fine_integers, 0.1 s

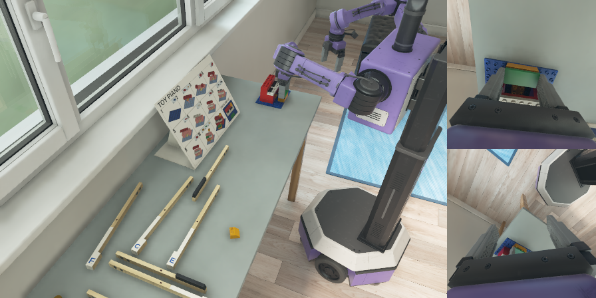R 366 -196 901, 0 0 -100, -88 48 0, 94. L 508 -38 774, 0 0 -100, -24 97 0, 63. Base. Camera -212 1339 1763, 47 -59 -66, -79 -61 -1
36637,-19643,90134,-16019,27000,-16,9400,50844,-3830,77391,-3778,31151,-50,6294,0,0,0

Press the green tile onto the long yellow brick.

36659,-19641,90087,-16026,27002,-14,9400,50863,-3845,77057,-3782,31154,-48,5282,-4,0,3
